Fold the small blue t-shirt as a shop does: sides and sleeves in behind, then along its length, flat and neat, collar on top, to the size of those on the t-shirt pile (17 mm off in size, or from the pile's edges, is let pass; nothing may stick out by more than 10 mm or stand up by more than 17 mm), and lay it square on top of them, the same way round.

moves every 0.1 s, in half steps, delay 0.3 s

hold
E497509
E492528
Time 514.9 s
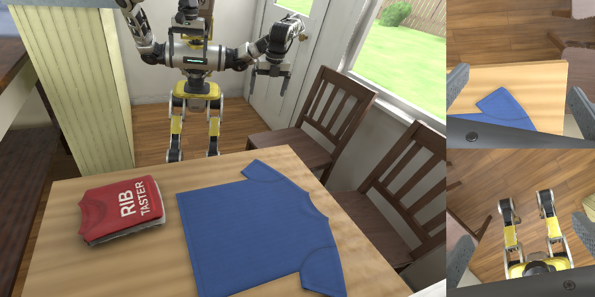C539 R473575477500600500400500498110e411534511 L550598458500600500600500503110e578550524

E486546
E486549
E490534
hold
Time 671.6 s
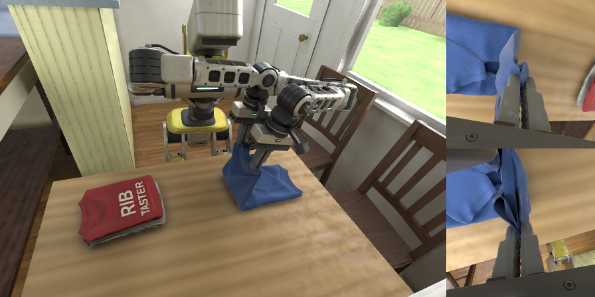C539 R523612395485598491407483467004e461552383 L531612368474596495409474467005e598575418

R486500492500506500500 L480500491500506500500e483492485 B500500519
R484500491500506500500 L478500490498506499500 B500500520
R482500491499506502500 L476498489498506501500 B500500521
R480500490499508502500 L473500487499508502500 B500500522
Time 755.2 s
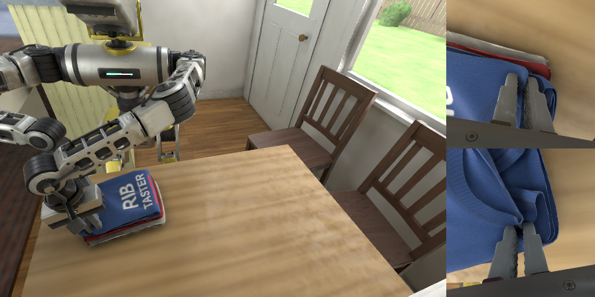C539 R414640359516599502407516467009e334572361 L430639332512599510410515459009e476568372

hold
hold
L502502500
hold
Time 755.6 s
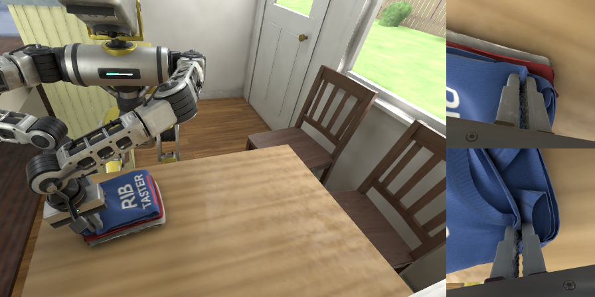C539 R415640360516599501407516467006e335572361 L431639332512599510410515458005e478567372

hold
hold
hold
hold
R502502500
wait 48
R500498502 L500496500
R500492502 L500492500
R500490500 L500490500
R498490500500500500495 L498490500
R498490500 L498490500
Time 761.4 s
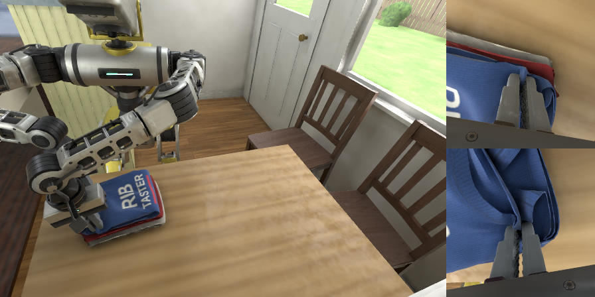C539 R415639360516599502407516467006e335572361 L431639333512599510410515459005e478567372

R498490500 L498490500
R498488498 L498490498
R498490500 L498490498
R498494500
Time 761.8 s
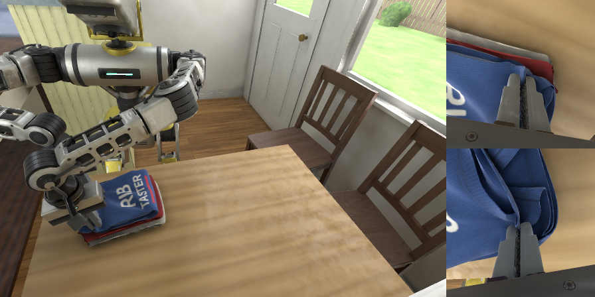C539 R414637360516599501407516467003e335571361 L430636333512599510410515458004e478566372

L500498500
hold
hold
R496502499 L496500497
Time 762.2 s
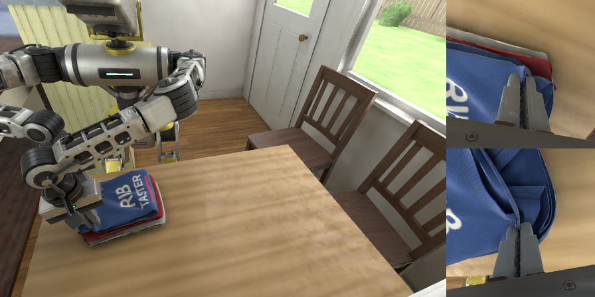C539 R414635360516599501407516467003e334570362 L430635332512599510410515458004e477565372

R494502499 L494502497
R492504499 L492504497
R494504501 L493504495
R494504501 L493504495
R492502499 L493502495
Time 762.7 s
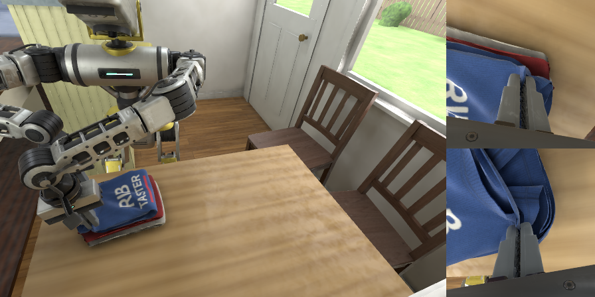C539 R413636359516599501407516467003e333570362 L429635332512599510410515458004e477566372

R492502499 L493502495
R492502499 L493502495
R492504499 L493504495
R494504501 L493502495
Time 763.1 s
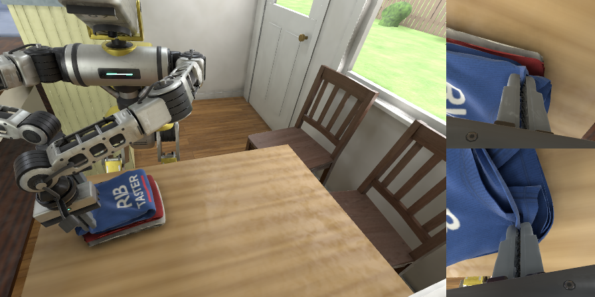C539 R412636359516599501407516467003e332571363 L428636331512599510410515459004e474567372

R496502501
hold
L500502500
hold
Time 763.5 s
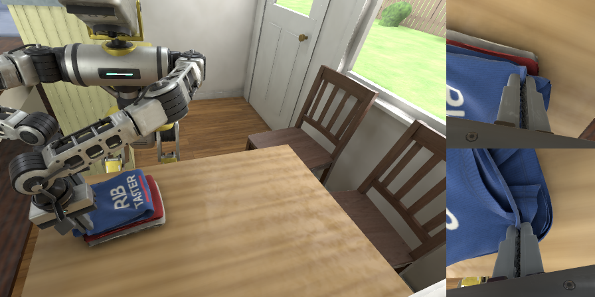C539 R410637359516599501407516467003e331571363 L426636330512599510410515458004e472568372

hold
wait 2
R500504500 L500502498
R498506500 L498506498
R498508500 L498508500
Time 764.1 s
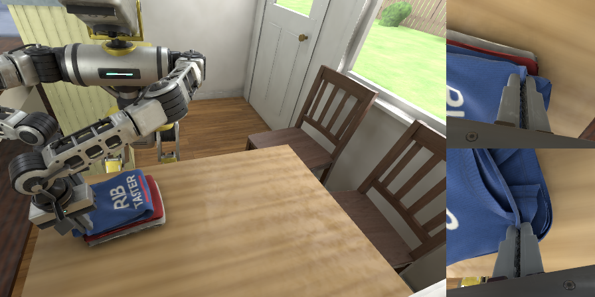C539 R410637359516599501407516467003e331571364 L426636330512599510410515458004e472568372

R498508500502500500510 L498506500500500498503
R496506499502500500505 L498504498
R496502499500500500497 L496504497500500500504
R496500499 L496502497
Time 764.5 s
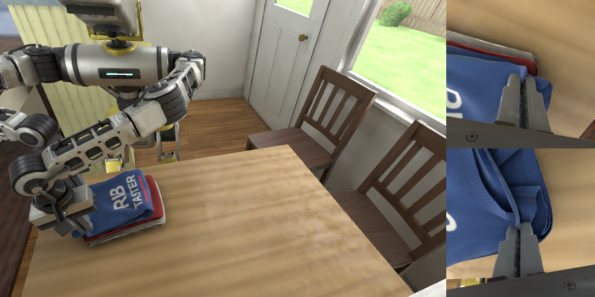C539 R410638359516599502407516467006e330571364 L426637330512599510410515458005e471569372

R496502497500500500507 L494502499500500500506
R494502497 L494502499
R494502499500500500505 L494502497500500500505
R494502499 L496502497
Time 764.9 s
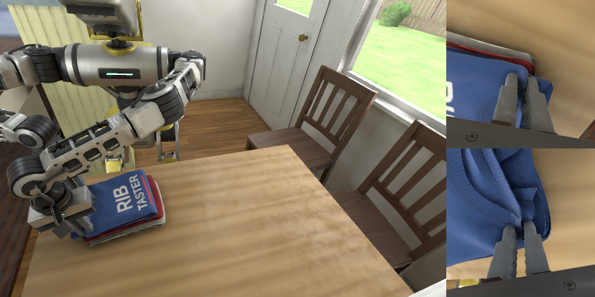C539 R409639359516599502407516467015e330572364 L425638329513599510410516458015e470570372

R494502499 L494502497
R492502497497500504500 L492502497497500504500
R491500496497500508500 L491500496497500506500
R491500496499500508500 L491500494497500508500
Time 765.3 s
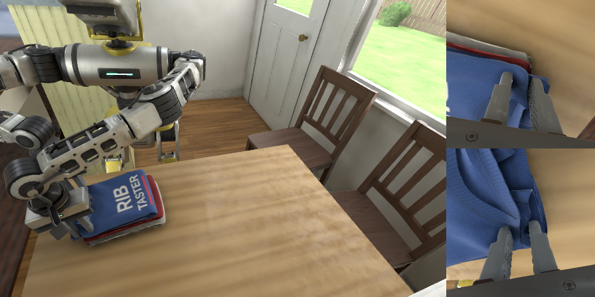C539 R408639358516599502407516467020e329572365 L424638329513599510410516458020e468570373

R488500498499500508500 L489500494497500508500e504494501
R488502498497500508500 L489500494497500508500
R488500498497500508500 L489500494497500508500
R489500496497502508500 L491500492497500508500
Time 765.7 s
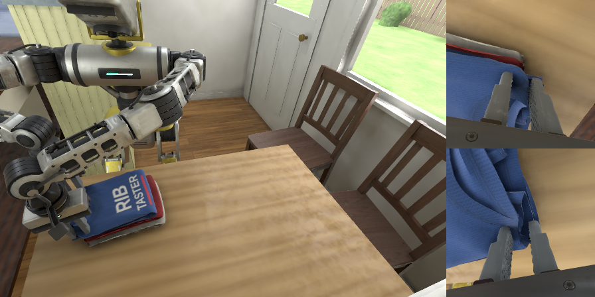C539 R406639358511599501406511467020e329572364 L422639328509599508410511458020e468571373

R489500496497502508500 L491502492497500508500
R489502496 L487502494
R487502496 L483502495
R484502497 L483500495
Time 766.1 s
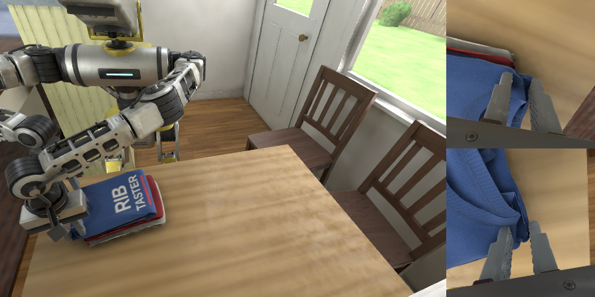C539 R403639357506600498406505467020e330571364 L420639326503600506409505458020e469570372

R484502497 L483500493
R485502495e490496508 L483500493
R485500495e490494508 L485500493
R489490496e488492508 L489490494
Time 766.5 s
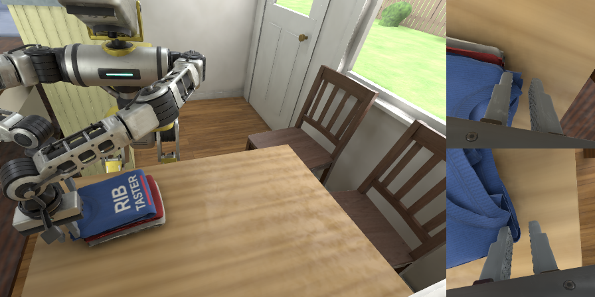C539 R401640356505600497406504467020e328571365 L417639325502600505409504458020e466571373

R492480497 L491480496
R492476499 L492476499
R494474499 L492476499498500502500
R500470498499500504500 L498472502497500504500
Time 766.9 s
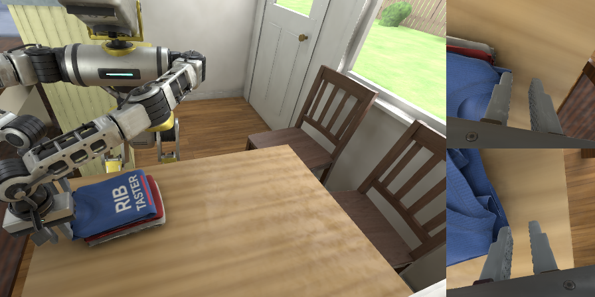C539 R398638355505600497406504467020e325570367 L414637324502600505409504458020e461573374

R506466499499500508500 L503468505497500508500
R510466500498500510500 L507466505496498509500
R510466502496500509500 L507464507497498508500
R510466502496500509500 L505464507497500508500
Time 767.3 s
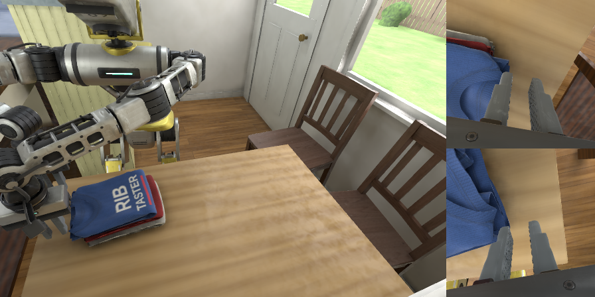C539 R397632355503600497406502467020e325567368 L413632324500600504409502458020e461569374

R508468501497500508500 L505468507497500508500e531474499
R506480499499500506500 L503480505e522480504
L502494502500500502500e508492501
hold
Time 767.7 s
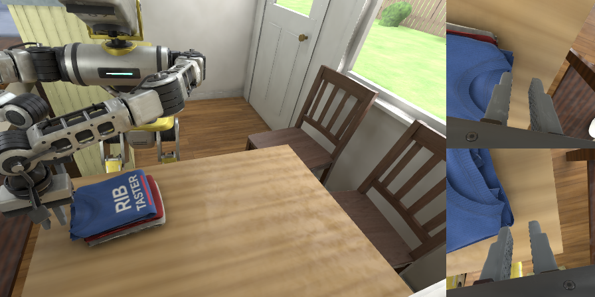C539 R399625355496600495406495467020e329563365 L414624325494600501410495457020e470564373

R500500500
R502500500 L502500500
R513502506e513488494 L513502506500500502500
R528504511500498502504e531492483 L526504513500500502504
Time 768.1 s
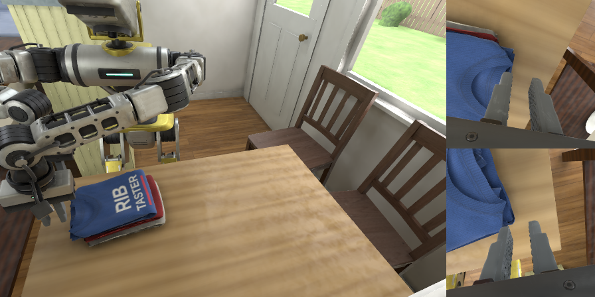C539 R400623355494600495406493467020e331562364 L414623326492600500410493457020e473561373

R540504515497498504500e545494477 L537504519500500502500
R544506518497496504505 L543506522499500504503
R549504521499496504500 L548506525497498504500
R555504522499496504503 L552504528497498504503
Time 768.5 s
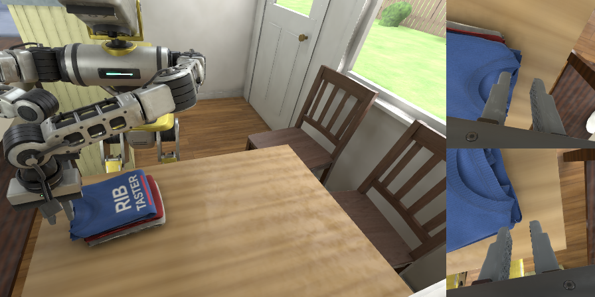C539 R404624357493600494406492467024e335560363 L418623328491600500410492457024e477560373

R559506525497496504500 L556506530499500504500
R561506525497496504503 L558506531499500504503e570490519
R563506525499496504500 L558508531499500504500e571488525
R563506525499496504503 L560508531499500506503
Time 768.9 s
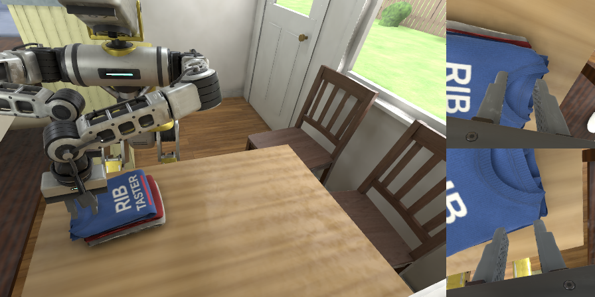C539 R415625361490599492407488464030e347559357 L429624333489599498411489457030e492559374

R563508525497496504500 L560508531499498506500
R563506525497496504500 L559506533497498504500
R559506525497496504500 L556506530497500504500
R555506524499496504505 L552506528499500504505
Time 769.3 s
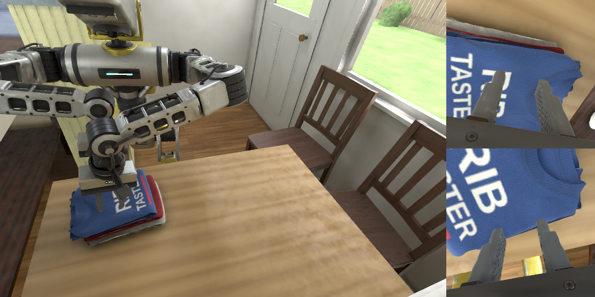C539 R428626367487599491409485462036e364559354 L442626340485599497411485457036e507557379

R551506521499496504500 L548506527499500504500e545500532
R547504519 L544506524
R542504518498496502500 L539504521500498502500
R534504514 L532504516500498502500
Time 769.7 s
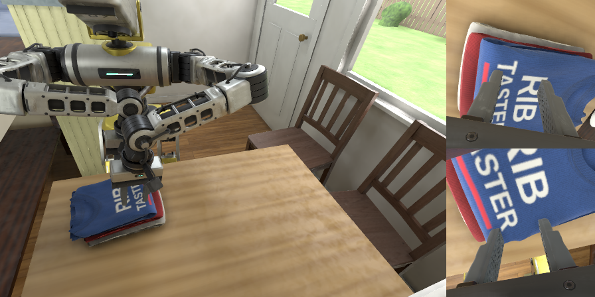C539 R441627372484598489411481459041e381560355 L453627346482598495412481456041e521558387

R519502507 L519502509
R506500501500500500500
hold
hold
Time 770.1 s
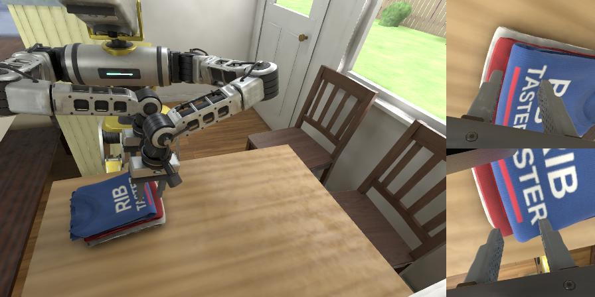C539 R449628375483598488412479458041e392561357 L461628350480598494413479456041e530559393

R504506501 L506508501
R508512503500500498500 L509514504500500498500
R509516504503500496500 L511518504503500496500
R508516503 L509518504
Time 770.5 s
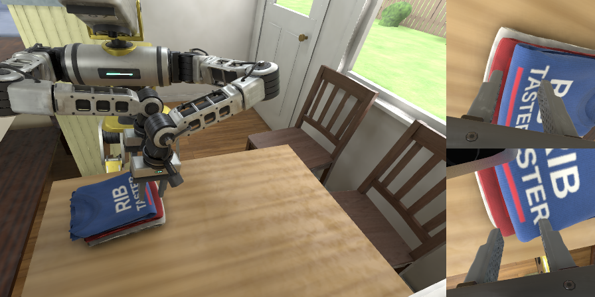C539 R449628375483598488412479458041e392561357 L461628351480598494413479456041e530559394

R508516503500500498500 L511518504
R509516504501500496500 L511516504500500498500
R506514501 L506514503
R500514500 L500512502
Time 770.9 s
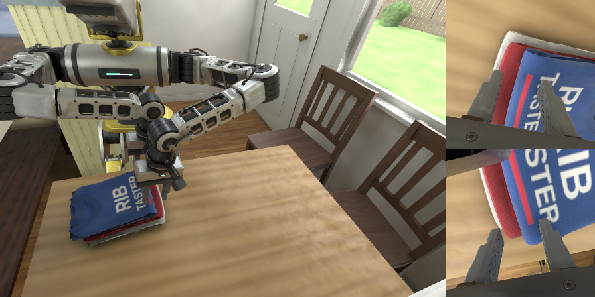C539 R451632376485598489412481457041e393563357 L464632351482598495412481456041e531560394

R500514500 L500512500
R500514500 L500512500
R498510500 L498508498
R494504499 L494504497
